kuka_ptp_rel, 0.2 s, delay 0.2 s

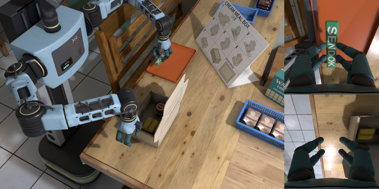R joints 106 39 -101 88 102 -89 -43, 522 -182 174, 0 0 -100, 0 100 0, 38, tips 19 -27 131, 19 27 131, -19 27 131, -19 -27 131. L joints 96 91 -104 116 86 -83 -155, 382 410 67, 0 0 -100, 100 0 0, 22, tips 19 19 130, 19 -19 130, -19 -20 131, -19 18 130. Torso joints 605. Base. Camera 850 -695 1139, -31 57 -76, 88 48 1

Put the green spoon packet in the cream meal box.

L: GRIP(7.2)
